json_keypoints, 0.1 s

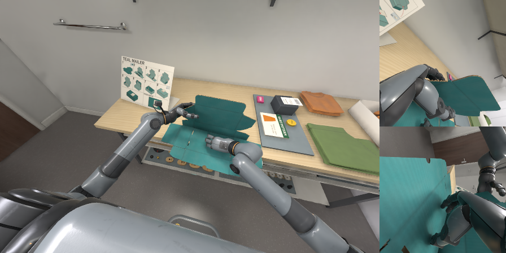R 534 -32 821, 69 9 -72, -4 100 8, 69, tips 17 4 124, 28 90 124, 6 89 125, -16 89 121. L 574 96 992, 11 -99 -5, -97 -12 23, 70, tips 17 -5 124, 28 -91 125, 6 -92 124, -17 -94 121. Base. Camera 123 20 1409, 64 15 -76, 24 -97 0
{"right": {"points": [451.4, -42.5, 906.8, 536.0, -76.2, 816.9, 532.3, 12.6, 824.3], "thumb": [16.6, 4.0, 123.8], "index": [27.5, 90.2, 124.4], "middle": [5.6, 89.2, 124.5], "ring": [-16.4, 89.5, 120.8]}, "left": {"points": [561.2, 215.1, 997.9, 530.2, 90.8, 1001.8, 617.6, 101.2, 981.4], "thumb": [17.0, -4.7, 124.0], "index": [27.6, -91.1, 124.9], "middle": [5.6, -92.1, 124.5], "ring": [-16.8, -93.7, 120.7]}, "base": [0.0, 0.0, 0.000]}

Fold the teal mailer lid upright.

{"right": {"points": [453.3, -44.7, 894.6, 534.9, -73.1, 802.4, 532.4, 6.1, 810.1], "thumb": [18.4, 12.3, 124.3], "index": [27.0, 83.6, 124.9], "middle": [5.6, 86.2, 124.5], "ring": [-16.8, 89.3, 120.8]}, "left": {"points": [538.8, 215.9, 992.7, 501.1, 93.3, 985.3, 592.1, 99.9, 978.4], "thumb": [16.7, -3.3, 123.4], "index": [27.5, -91.0, 124.1], "middle": [5.6, -90.9, 124.5], "ring": [-16.3, -86.7, 120.8]}}
